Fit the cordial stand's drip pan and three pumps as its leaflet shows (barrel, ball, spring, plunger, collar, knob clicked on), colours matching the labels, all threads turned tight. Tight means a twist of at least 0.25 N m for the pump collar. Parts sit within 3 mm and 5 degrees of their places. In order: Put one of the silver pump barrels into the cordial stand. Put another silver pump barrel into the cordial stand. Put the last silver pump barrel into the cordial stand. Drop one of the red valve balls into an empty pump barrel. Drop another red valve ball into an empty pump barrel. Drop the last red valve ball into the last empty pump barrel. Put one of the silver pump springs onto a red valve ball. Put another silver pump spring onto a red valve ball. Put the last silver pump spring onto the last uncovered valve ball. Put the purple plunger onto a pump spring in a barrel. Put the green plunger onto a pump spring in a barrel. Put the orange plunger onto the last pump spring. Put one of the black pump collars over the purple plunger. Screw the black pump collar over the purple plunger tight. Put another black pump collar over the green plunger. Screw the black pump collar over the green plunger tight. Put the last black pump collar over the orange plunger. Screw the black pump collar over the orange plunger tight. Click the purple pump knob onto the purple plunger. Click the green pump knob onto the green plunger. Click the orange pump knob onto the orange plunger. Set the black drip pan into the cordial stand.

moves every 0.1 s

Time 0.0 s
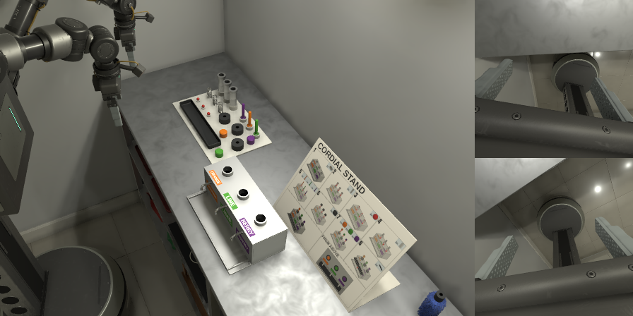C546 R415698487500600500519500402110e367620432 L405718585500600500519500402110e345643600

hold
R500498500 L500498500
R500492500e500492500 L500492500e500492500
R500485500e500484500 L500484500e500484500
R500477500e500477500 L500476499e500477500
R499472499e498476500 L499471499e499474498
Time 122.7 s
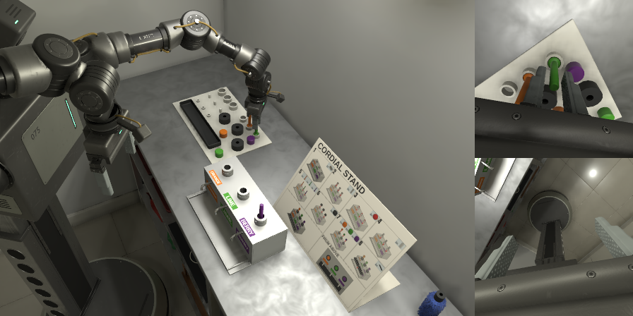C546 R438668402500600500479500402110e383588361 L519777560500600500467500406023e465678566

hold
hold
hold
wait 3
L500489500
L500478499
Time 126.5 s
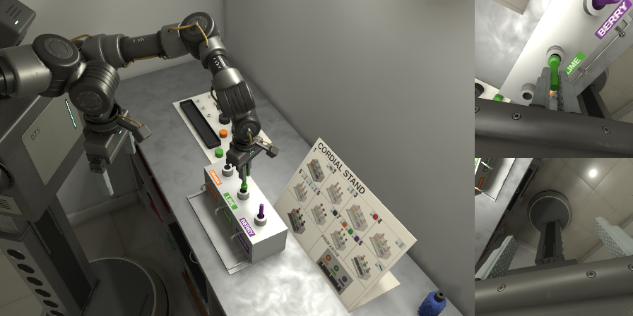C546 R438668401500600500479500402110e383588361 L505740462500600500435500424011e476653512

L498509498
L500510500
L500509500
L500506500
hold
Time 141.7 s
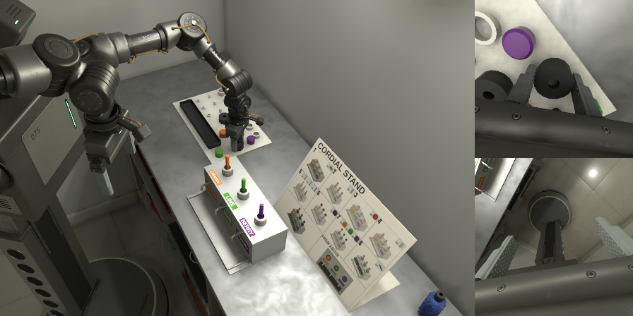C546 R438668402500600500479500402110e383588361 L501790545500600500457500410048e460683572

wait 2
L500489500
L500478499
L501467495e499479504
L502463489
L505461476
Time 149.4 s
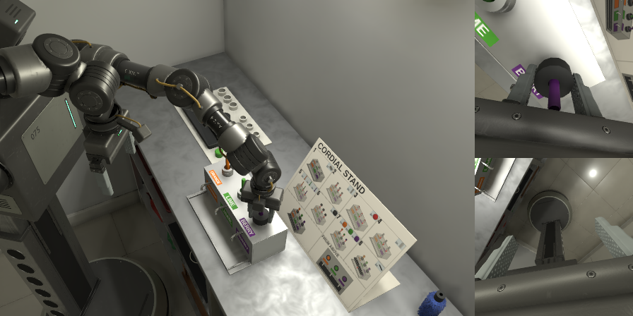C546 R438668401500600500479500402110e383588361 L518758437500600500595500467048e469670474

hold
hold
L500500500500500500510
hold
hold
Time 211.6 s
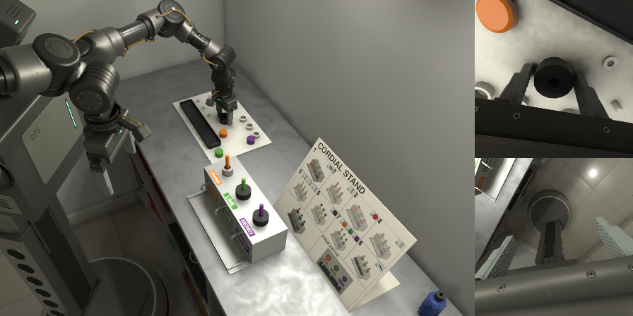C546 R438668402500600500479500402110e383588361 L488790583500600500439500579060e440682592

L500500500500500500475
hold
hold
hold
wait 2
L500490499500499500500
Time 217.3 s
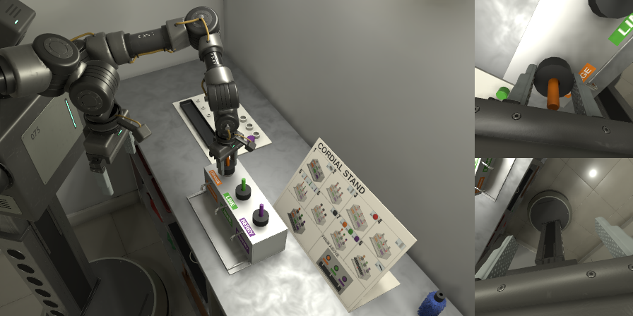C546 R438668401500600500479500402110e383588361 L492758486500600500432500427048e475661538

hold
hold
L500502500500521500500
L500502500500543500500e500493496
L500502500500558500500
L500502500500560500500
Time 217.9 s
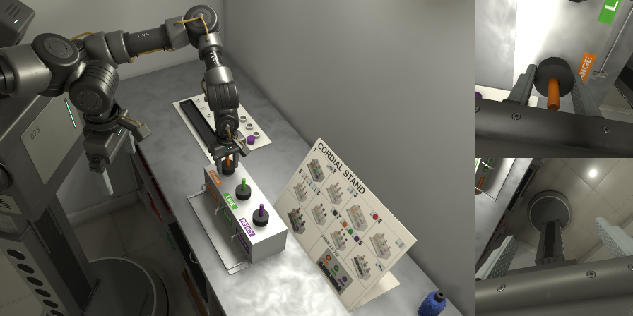C546 R438668402500600500478500402110e383588361 L492758486500600500407500463048e475659537

L500502500500561500500
L500502500500561500500e499489495
L499502500500561500500
L499502500500560500500e500496495
L499501500500561500500
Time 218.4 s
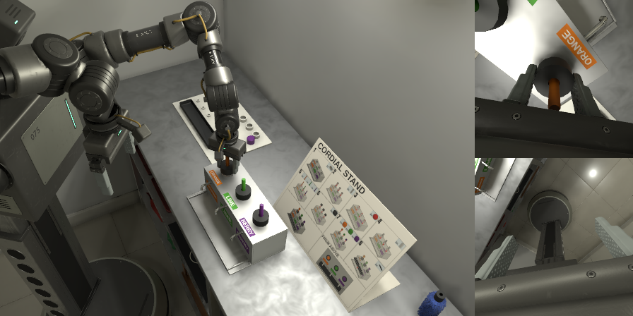C546 R438668401500600500479500402110e383588361 L493758486500600500417500556048e475655535

L499501500500561500500
L499501500500560499500e500501501
L499501500500560499500
L499501500500561500500
L499501501500561500500e500502501
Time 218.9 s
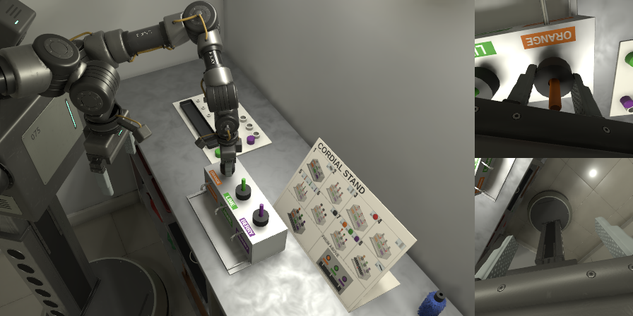C546 R438668401500600500478500402110e383588361 L493758486500600500502500600048e475655534

L499501501500560500500
L499501501500560500500
L499501501500560500500e501505501
L499501501500560500500
L499500501500560500500
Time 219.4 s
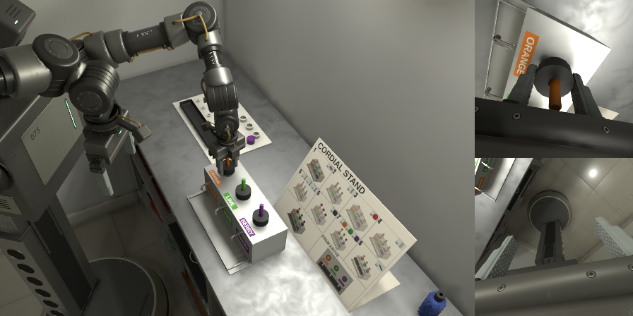C546 R438668401500600500478500402110e383588361 L493758486500600500584500554048e475656535

L499500501500560500500e500502500
L499500501500560500500
L499500502500560500500
L499500502500559500500e500501500
L500500502500556500500
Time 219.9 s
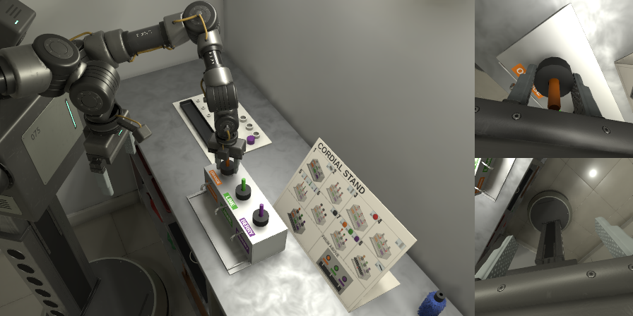C546 R438668401500600500479500402110e383588361 L492758486500600500592500460048e475655535

L500500502500538500500
hold
hold
hold
L500500501501500500510
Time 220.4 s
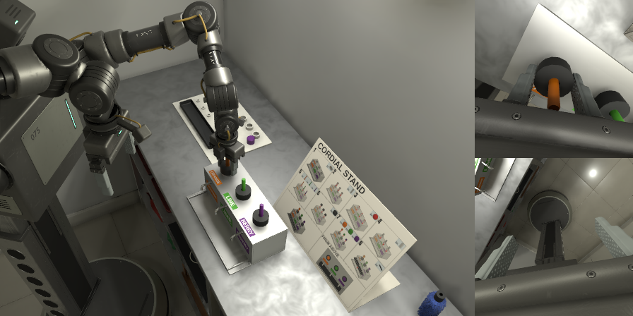C546 R438668401500600500479500402110e383588361 L492758486500600500573500432048e475655535

hold
hold
hold
hold
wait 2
L500500500500478500500
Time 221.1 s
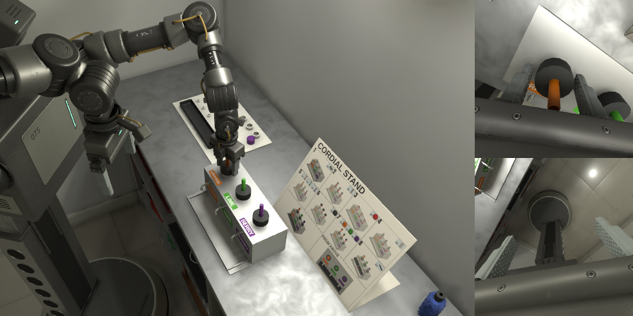C546 R438668402500600500479500402110e383588361 L492758486500600500573500432058e475655534

L500500500500456500500
L500500501500442500500
L500500500500440500500
L500500500500440499500
L500500500500440499500
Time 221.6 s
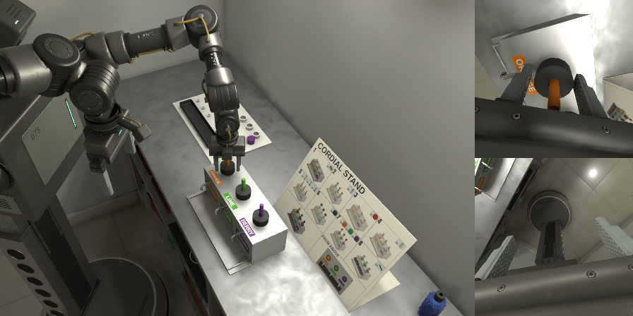C546 R438668402500600500479500402110e383588361 L493758486500600500600500509058e475660537

L500500500500440500500
L500500500500440500500e500506504
L500500500500441500500
L500500500500441500500
L500500500500441500500
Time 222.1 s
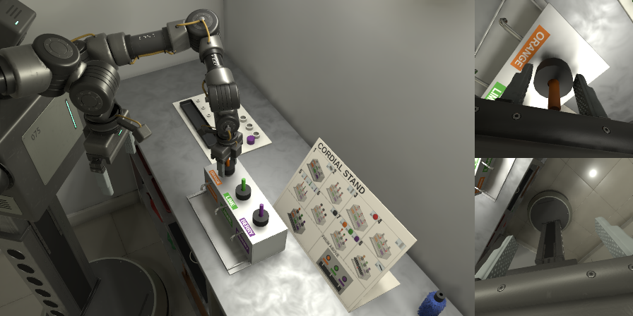C546 R438668402500600500479500402110e383589361 L493758486500600500548500588058e475664539

L500500500500440500500e500501501
L500500500500440500500e500497499
L500499499500440500500
L499500500500441500500e500502501
L499500500500441500500e500498498
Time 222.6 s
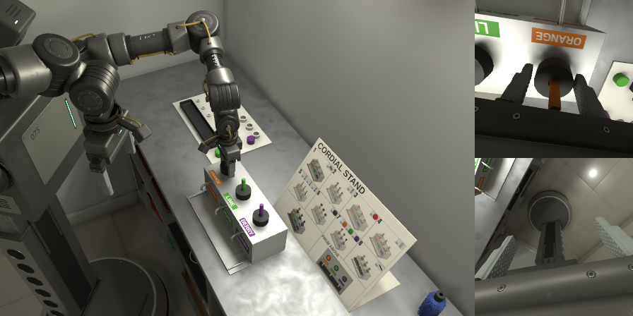C546 R438668401500600500478500402110e383588361 L493759486500600500454500589058e475665539

L500500500500440500500
L500500500500439500500
L500500500500440500500e500501500
L500500500500441500500e500495497
L500500500500441500500
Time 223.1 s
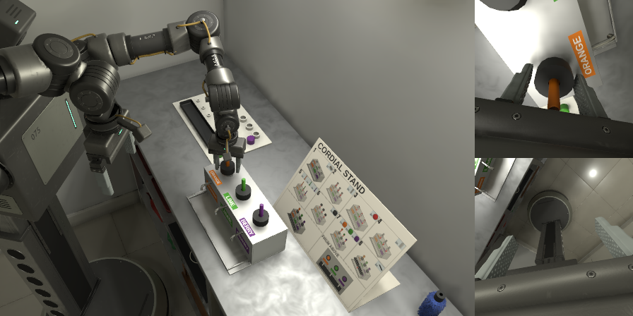C546 R438668402500600500479500402110e383588361 L493759486500600500401500511058e475665539

L500500499500440501500e500501501
L500500500500440501500e500497500
L500499500500444500500
L500499500500462500500
L499500500500482500500
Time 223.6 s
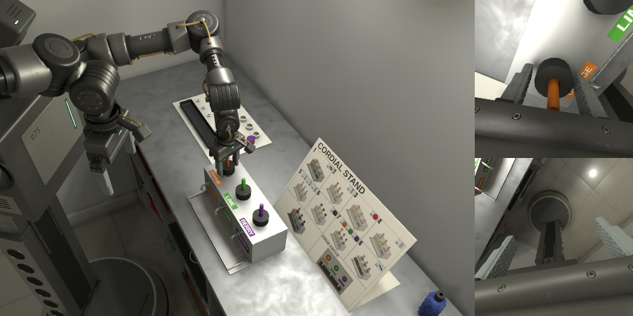C546 R438668402500600500478500402110e383588361 L493758486500600500429500429058e475665539

L500500500
L500500500500500500477
hold
hold
hold
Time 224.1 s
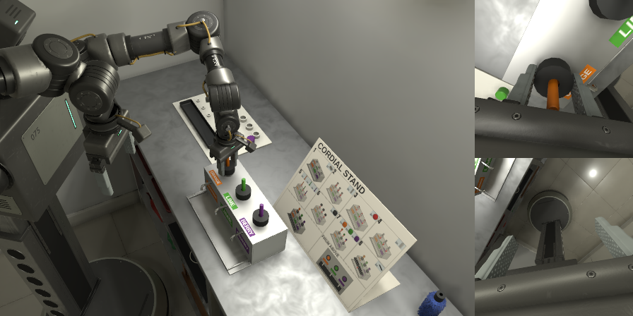C546 R438668401500600500479500402110e383588361 L493758486500600500432500427048e475665539

hold
hold
L500500500500522500500
L500500500500544500500e500492497
L500500500500558500500
L500500500500560500500
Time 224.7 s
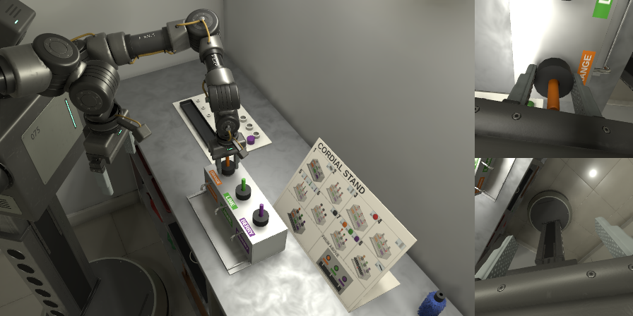C546 R438668402500600500478500402110e383588361 L493759486500600500404500473048e476663538

L500500500500560500500e500491496
L500500500500560500500
L500500500500560500500
L500500500500560500500e499489495
L500500500500560500500
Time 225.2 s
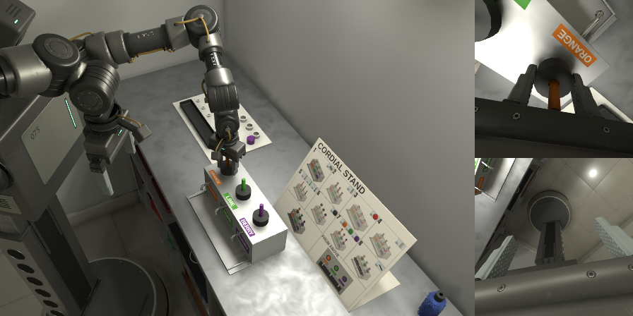C546 R438668402500600500479500402110e383588361 L492759486500600500424500565048e475659536

L500500500500560500500
L500500500500559500500e499489496
L500500500500560500500e500496498
L500500500500560500500
L500500500500560500500
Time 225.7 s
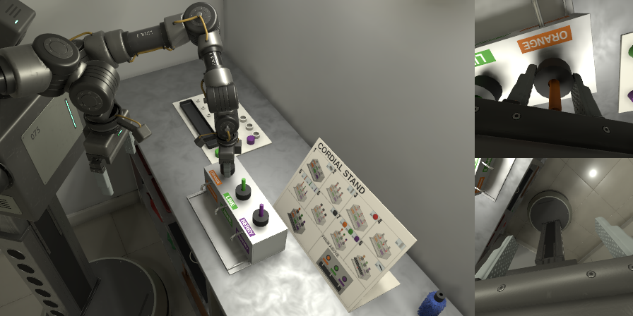C546 R438668402500600500478500402110e383588361 L492759486500600500512500599048e475656534

L500500500500560500500e500502501
L500500500500559500500
L500500500500560500500
L500500500500560500500e500501501
L500500500500560500500
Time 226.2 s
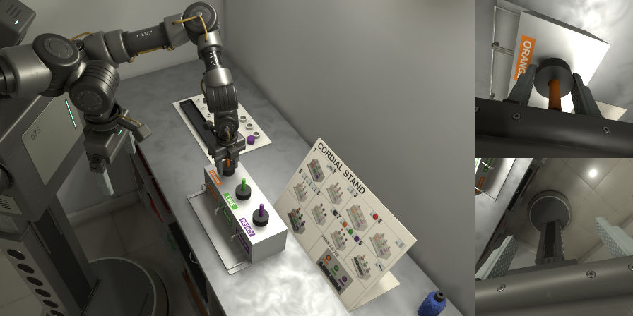C546 R438668402500600500479500402110e383588361 L493759486500600500589500546048e475656534

L500500500500560500500
L500500500500560500500e500500500
L500500500500560500500
L500500500500560500500
L500500500500556500500e501503499
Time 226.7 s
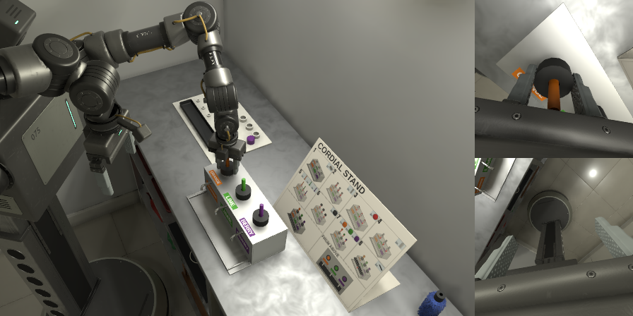C546 R438668402500600500478500402110e383588361 L493759486500600500587500451048e475655534

L500500500500538500500
hold
L500500500500504500500
hold
hold
L500500500500500500510
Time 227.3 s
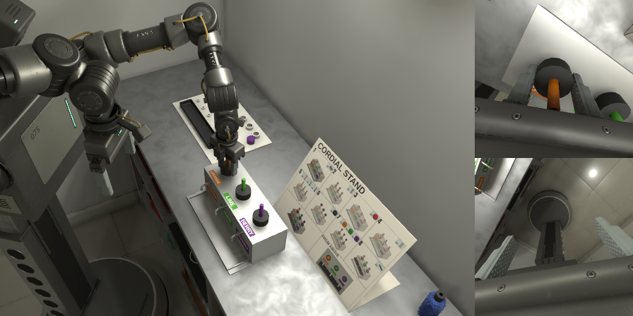C546 R438668402500600500479500402110e383588361 L493759486500600500573500432048e475656535

hold
hold
hold
hold
hold
L500500500500478500500
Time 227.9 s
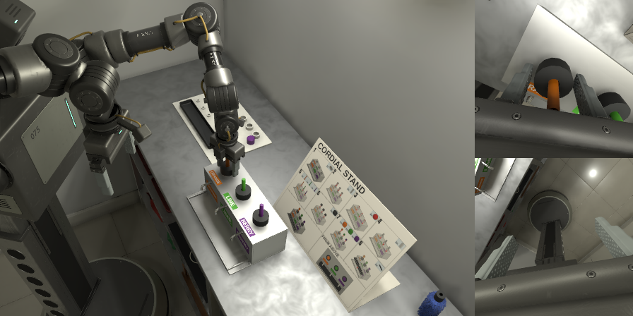C546 R438668402500600500479500402110e383588361 L493759486500600500574500432058e475656535

L500500500500456500500
L500500500500442500500
L500500500500441500500
L500500501500440500500
L500500500500440500500
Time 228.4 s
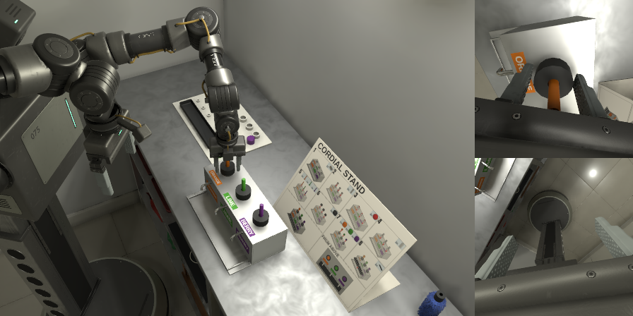C546 R438668402500600500479500402110e383588361 L493759486500600500598500519058e475661537

L500499500500440500500
L500500500500440500500
L500500500500440500500e500506502
L499501500500441500500
L500499500500440500500
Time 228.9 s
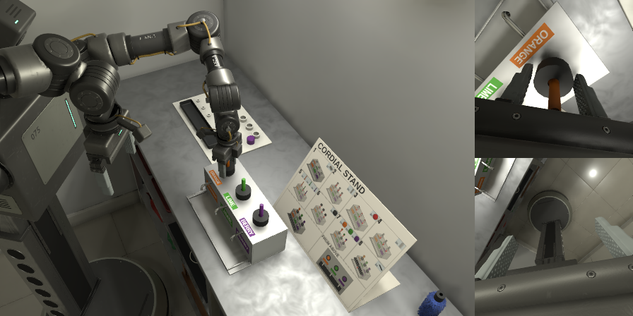C546 R438668402500600500479500402110e383588361 L493759486500600500539500592058e476665539

L499499500500441500500e500499499
L500500500500441500500
L500500500500441500500e500500499
L500500500500440500500e500498499
L500500500500440500500
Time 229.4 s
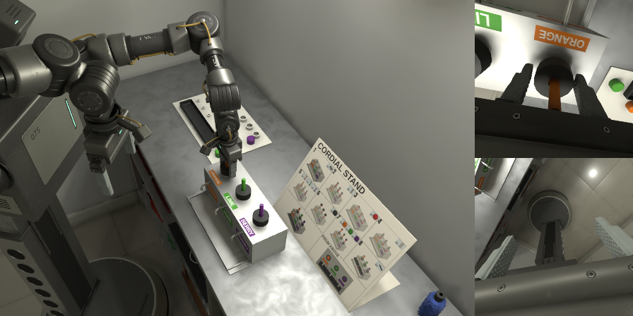C546 R438668402500600500479500402110e383588361 L493759486500600500445500584058e476666539

L499500500500440500500e500500500
L499500500500440500500e500499499
L500499500500441500500e500496498
L500499499500440500500
L500500500500440500500e500503501
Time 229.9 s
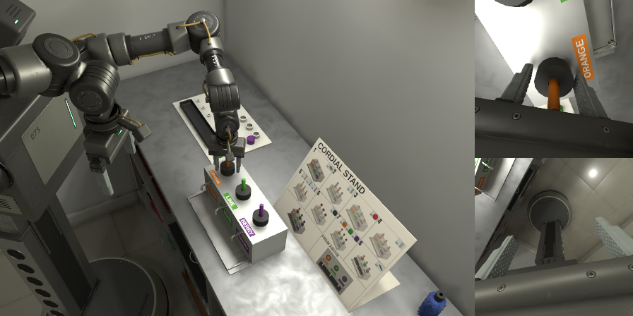C546 R438668401500600500478500402110e383588361 L493759486500600500400500501058e476665539

L500501500500440500500e500498499
L500500500500440500500
L500499500500444500500
L500500500500462500500e500503503
L500500500
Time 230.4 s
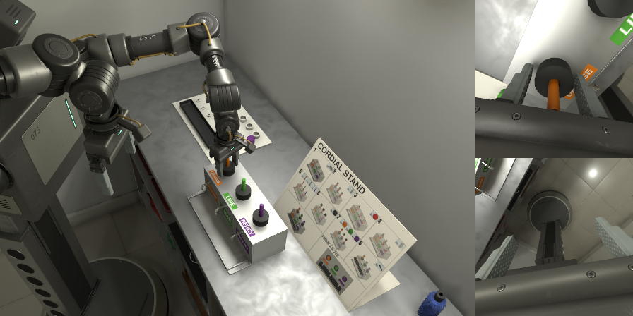C546 R438668402500600500479500402110e383588361 L493759486500600500431500428058e476667539

L500500500500496500500
L499500500500500500477
hold
hold
hold
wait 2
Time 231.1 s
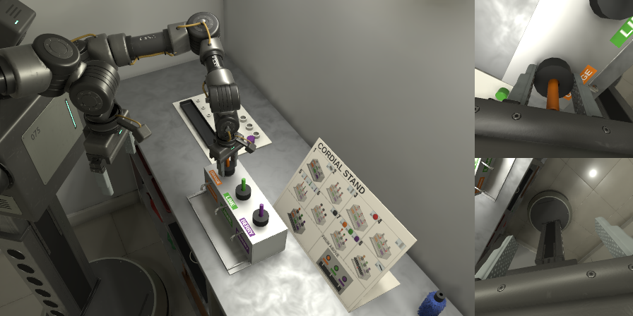C546 R438668402500600500479500402110e383588361 L493759486500600500432500427048e476666539

L500500500500522500500
L500500500500544500500
L500500500500558500500e500491497
L500500500500559500500
L500500500500560500500
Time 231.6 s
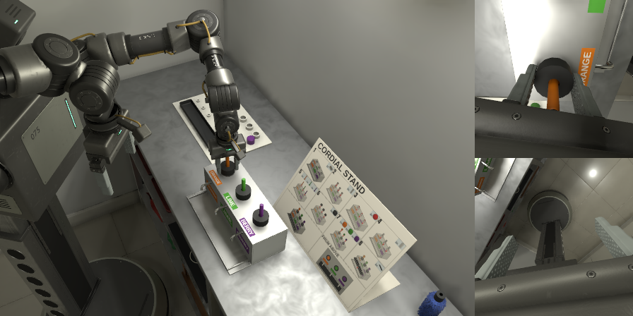C546 R438668402500600500478500402110e383588361 L493759486500600500402500482048e476664538

L500500500500560500500
L500500500500560500500e499488495
L500500500500560500500
L500500500500560500500
L500500500500560500500
